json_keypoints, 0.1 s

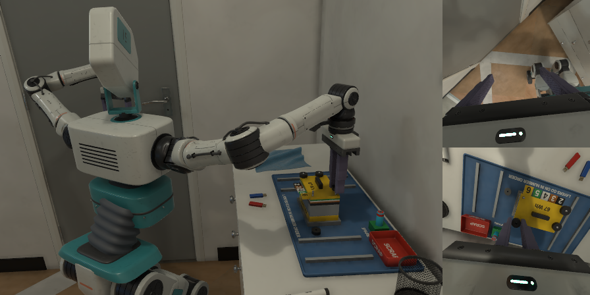R 196 -666 127, 0 0 -100, 77 64 0, 24. L 334 338 157, 0 0 -100, 0 -100 0, 128. Base. Camera -716 -867 610, 79 50 -37, 52 -85 -6
{"right": {"points": [196.3, -665.6, 247.1, 179.4, -679.7, 127.1, 213.2, -651.7, 127.1]}, "left": {"points": [334.3, 337.5, 277.5, 334.5, 263.6, 157.4, 334.2, 411.6, 157.5]}, "base": [0.0, 0.0, 0.000]}

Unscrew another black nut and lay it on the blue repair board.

{"right": {"points": [190.9, -669.0, 265.1, 173.6, -677.1, 145.1, 208.2, -661.2, 145.1]}, "left": {"points": [334.0, 337.9, 277.5, 334.2, 264.0, 157.4, 334.0, 412.0, 157.5]}, "base": [-0.2, 0.0, 0.000]}
